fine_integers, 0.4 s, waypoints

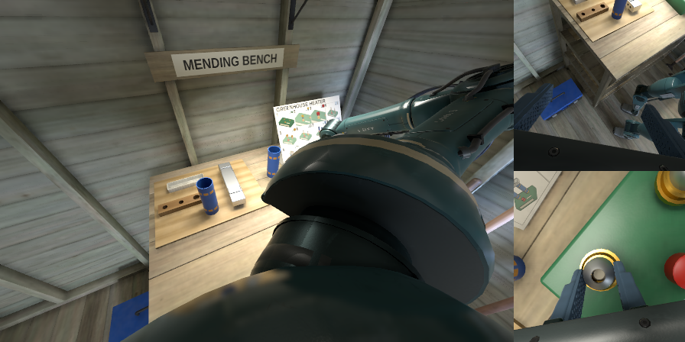R 158 -668 119, 9 -30 -95, -96 -28 0, 35. L 377 246 345, 16 -67 -73, -98 -20 -2, 110. Base. Head -57 41. Camera 75 -71 577, 41 -63 -66, -84 -54 0
15787,-66767,11929,23402,-17538,3808,3524,37682,24577,34508,19798,-16286,8102,11000,0,0,0,-9975,7197

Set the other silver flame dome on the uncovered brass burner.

15788,-66764,11930,23413,-17537,3800,4638,37708,24587,34499,19799,-16288,8100,11000,2,3,0,-9973,7197
